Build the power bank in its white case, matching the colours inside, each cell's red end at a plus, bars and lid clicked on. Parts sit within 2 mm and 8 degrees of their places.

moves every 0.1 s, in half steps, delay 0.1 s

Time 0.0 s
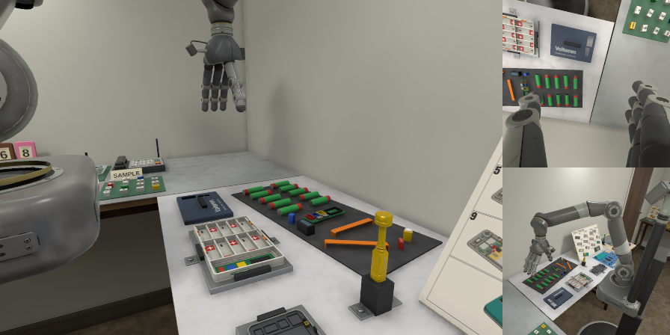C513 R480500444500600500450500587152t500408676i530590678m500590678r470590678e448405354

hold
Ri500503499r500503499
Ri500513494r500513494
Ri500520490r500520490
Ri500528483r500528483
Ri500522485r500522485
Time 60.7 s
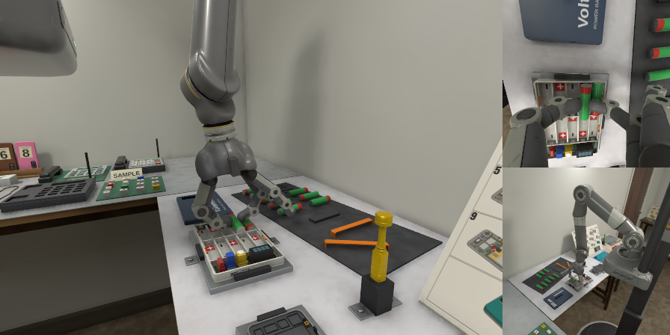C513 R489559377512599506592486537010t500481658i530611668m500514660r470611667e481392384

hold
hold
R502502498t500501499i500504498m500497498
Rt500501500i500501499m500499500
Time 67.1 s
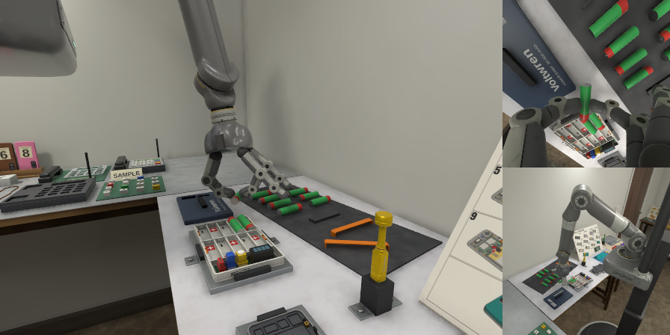C513 R488553393515599491599485497010t500480658i530616664m500514660r470611668e457388398

R476504396493436503500i500497502
R482508430494446501500i500502498
R491514462496466501500
R497516485498488502500
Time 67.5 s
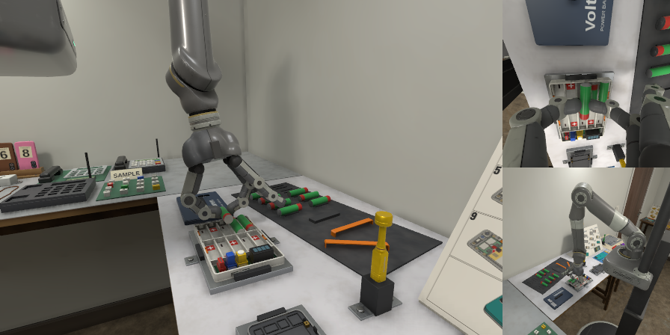C513 R484555376517598494592486538010t500480658i530610669m500514660r470611668e463390396

R501512496
R502504500
R500500500500500498500e490502508
Re488502508
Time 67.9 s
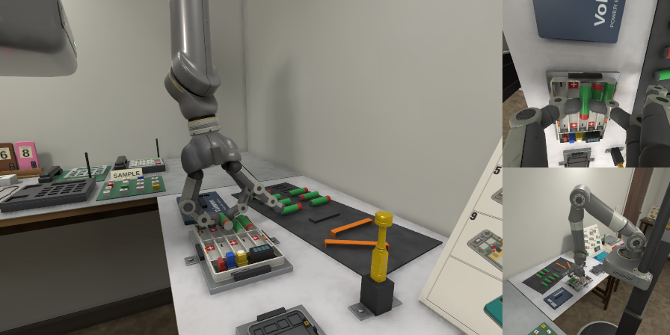C513 R484556375517598494591486539010t500480658i530612668m500514660r470611668e463392397

hold
hold
R504504499
R504508501
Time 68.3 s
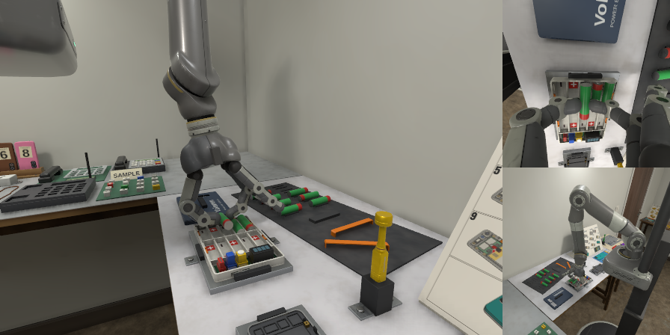C513 R484557375518598494591486539010t500480658i530612668m500514660r470611668e463392398

R502508500504500503500
R500506500509500504500
R501506496513500504500
R501506496515500507500
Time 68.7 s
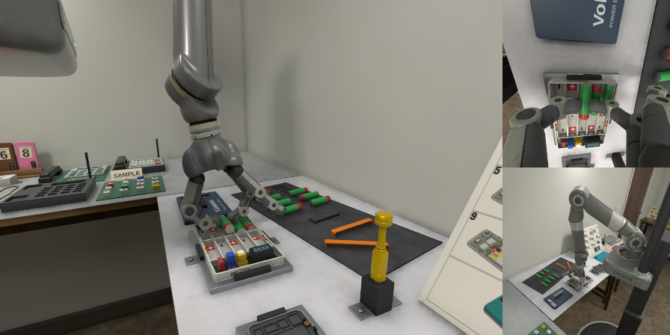C513 R484559375515599500592486538010t500480658i530612668m500514660r470611668e470393394

R500504500511500504500
hold
hold
hold
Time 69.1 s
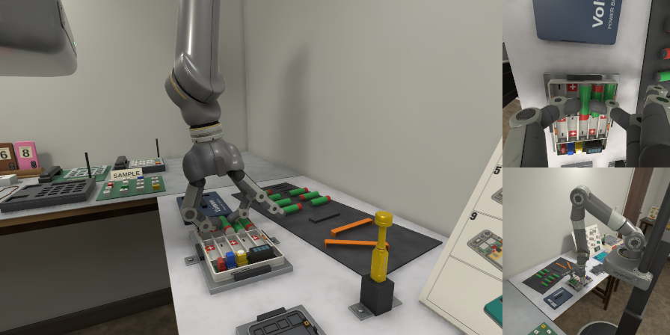C513 R484559375514599505592486537010t500480658i530612668m500514660r470611668e475393390

hold
R502500500t500501499i500503498m500498499r500503498
Rt500501500i500501500m500500501r500501500
R502502500t500498500m500502500
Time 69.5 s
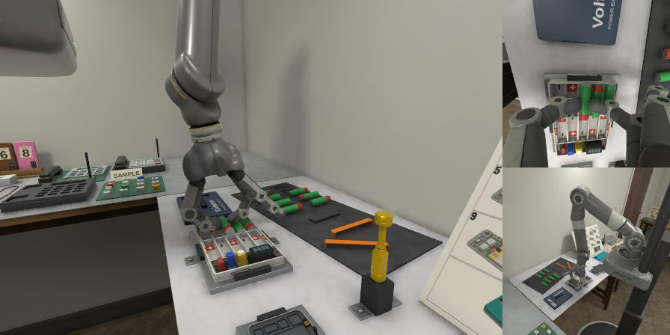C513 R484559375514599505592486537010t500480658i530613667m500514660r470611668e475393390

R502500500t500497500m500503500
R504488501t500495500m500505500r500498501
R508476501t500494500i500503498m500509500r500503498
R517476505t500497500i500508494m500506500r500509493
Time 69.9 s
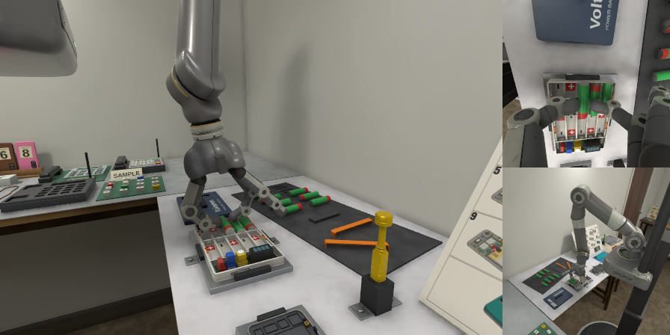C513 R485556375514599505592485537019t500476658i530613667m500519660r470610668e475390388

R526484511502498502500i500509493r500512491
R523496510i500508493r500510492
R513504504
R502514500i500504497r500503497
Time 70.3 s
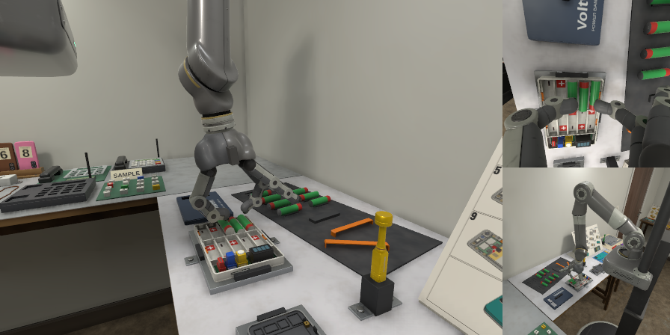C513 R490555377513599506592486538024t500475658i530621660m500522660r470622659e477388384

R500520500t500501500i500505496r500502498
R502522500i500504496
R502522500r500504497
Rt500499502
